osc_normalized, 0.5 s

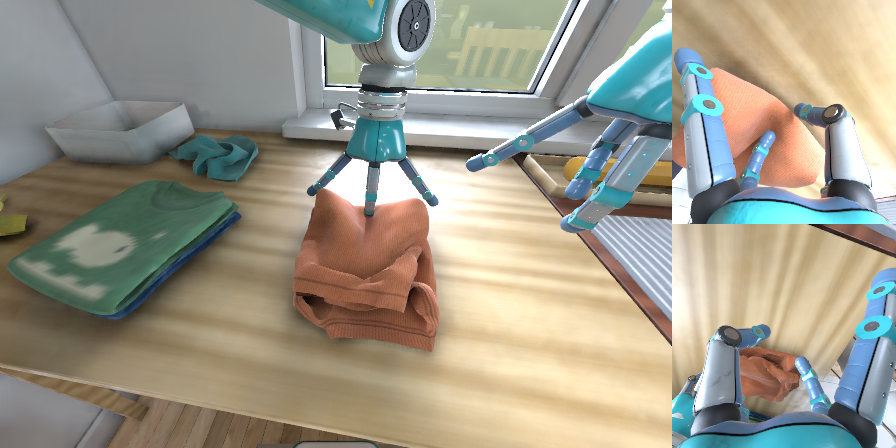R 335 -218 126, -1 0 -100, -79 62 1, 44, tips 0 -29 123, 96 0 108, 0 28 123, -92 0 112. L 467 -53 29, -13 2 -99, 98 -14 -13, 35, tips 0 24 124, 93 0 111, 0 -24 123, -95 0 110. Base. Head 0 42. Camera 161 0 257, 74 0 -67, 0 -100 0

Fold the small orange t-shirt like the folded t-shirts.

[0.000, 0.000, 0.000, 0.000, 0.000, 0.000, 0.31, 0.000, 0.000, 0.000, 0.000, 0.000, 0.000, 0.000, 0.000, 0.000, 0.000, 0.000, 0.000, 0.001, -0.001, -0.040, 0.000, 0.000, 0.000, 0.45, 0.000, 0.000, 0.000, 0.000, 0.000, 0.000, 0.000, 0.000, 0.000, 0.000, 0.000, 0.000, 0.000, 0.000, 0.000, 0.000, 0.000]
